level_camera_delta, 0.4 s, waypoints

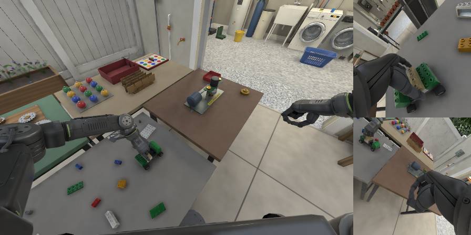R 393 343 271, 0 100 0, -63 0 78, 0, tips 14 33 90, 17 42 91, 6 37 57, -8 35 50, -18 34 46. L -169 604 276, 2 100 1, -74 1 67, 51, tips 12 4 104, 13 -82 105, 6 -37 55, -8 -36 48, -18 -34 43. Base. Head -4 49. Camera 1434, 0 75 66, 100 0 0

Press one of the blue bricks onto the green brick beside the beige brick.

R500500500500500500501t500501499i500499499m500500500r500500499l501500500 L500491501500500500503t500502500i500498500m500500507r500503506l500501506 B500500500
